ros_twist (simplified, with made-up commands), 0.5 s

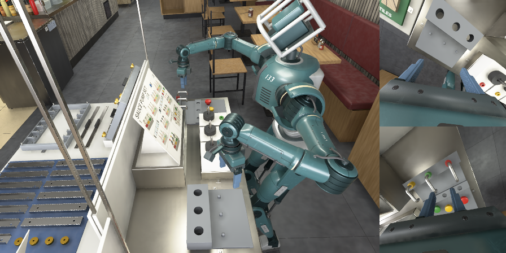R 502 -372 186, 4 0 -100, -28 -96 -1, 36. L 323 411 251, 0 1 -100, 35 -94 0, 90. Base. Camera 418 992 913, 4 -79 -61, -100 0 -6

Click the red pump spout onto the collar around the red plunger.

right_twist: {linear: {x: 0.079, y: -0.082, z: -0.079}, angular: {x: 0.00, y: -0.01, z: 0.13}}
right_gripper: {position: 0.036}
left_twist: {linear: {x: 0.000, y: 0.000, z: 0.000}, angular: {x: 0.00, y: 0.00, z: 0.00}}
left_gripper: {position: 0.090}
cmd_vel: {linear: {x: 0.000, y: 0.000}, angular: {z: 0.000}}
